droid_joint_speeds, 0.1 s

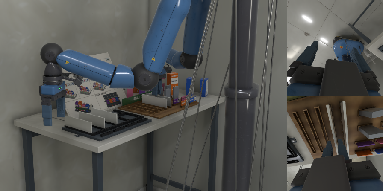R joints 49 2 94 0 -96 -25, 322 -494 80, 1 0 -100, -41 -91 0, 19. L joints 15 13 97 0 -110 -15, 495 328 175, 0 0 -100, 0 -100 0, 94. Torso joints 832. Base. Camera -177 1686 640, 24 -94 -25, -97 -25 0

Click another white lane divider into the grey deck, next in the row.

[-0.01, 0.01, -0.39, 0.00, 0.38, 0.01, 0.80, 0.00, 0.00, -0.01, 0.00, 0.00, 0.00, 0.00, -0.001, 0.000, 0.000, 0.00]
